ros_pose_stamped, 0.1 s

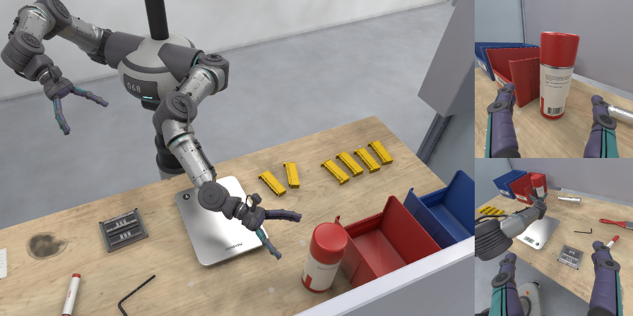R 402 78 272, 17 80 -57, 98 -21 0, 83, tips 0 -50 96, 8 49 97, -8 49 97. L 414 527 110, 11 99 -11, 99 -11 0, 83, tips 0 50 96, 8 -49 97, -8 -49 97. Camera 838 591 785, -63 -26 -73, -38 93 0
right_pose: {position: {x: 0.4017, y: 0.0783, z: 0.2716}, orientation: {x: -0.690, y: -0.558, z: -0.359, w: 0.290}}
right_gripper: {position: 0.0832}
right_thumb: {thumb_x: 0.0000, thumb_y: -0.0499, thumb_z: 0.0961}
right_index: {index_x: 0.0076, index_y: 0.0490, index_z: 0.0969}
right_middle: {middle_x: -0.0076, middle_y: 0.0490, middle_z: 0.0969}
left_pose: {position: {x: 0.4140, y: 0.5274, z: 0.1097}, orientation: {x: -0.555, y: -0.496, z: -0.498, w: 0.445}}
left_gripper: {position: 0.0832}
left_thumb: {thumb_x: 0.0000, thumb_y: 0.0500, thumb_z: 0.0960}
left_index: {index_x: 0.0076, index_y: -0.0493, index_z: 0.0967}
left_middle: {middle_x: -0.0076, middle_y: -0.0493, middle_z: 0.0967}

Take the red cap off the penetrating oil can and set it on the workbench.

right_pose: {position: {x: 0.4016, y: 0.0783, z: 0.2715}, orientation: {x: -0.689, y: -0.559, z: -0.359, w: 0.290}}
left_pose: {position: {x: 0.4150, y: 0.5336, z: 0.1058}, orientation: {x: -0.556, y: -0.495, z: -0.498, w: 0.445}}
left_thumb: {thumb_x: 0.0000, thumb_y: 0.0485, thumb_z: 0.0965}
left_index: {index_x: 0.0076, index_y: -0.0478, index_z: 0.0972}
left_middle: {middle_x: -0.0076, middle_y: -0.0478, middle_z: 0.0972}
